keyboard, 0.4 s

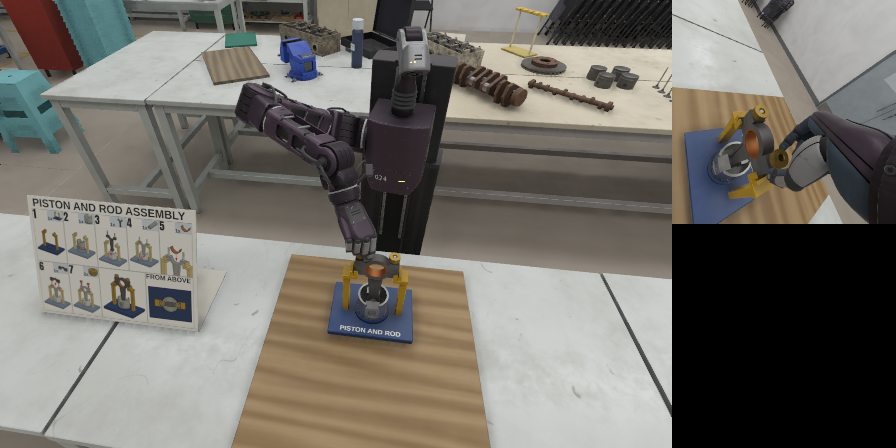R 50 558 521, -1 100 0, 48 1 -88, 16, tips 12 19 104, 13 59 105, 6 37 61, -8 34 52, -18 33 48. Base. Camera 789, 0 68 74, 100 0 0

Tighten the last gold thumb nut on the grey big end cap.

> s1 q42 x8 thumb 1 5 0 index 0 -6 0 ring 0 0 3 little 0 0 2
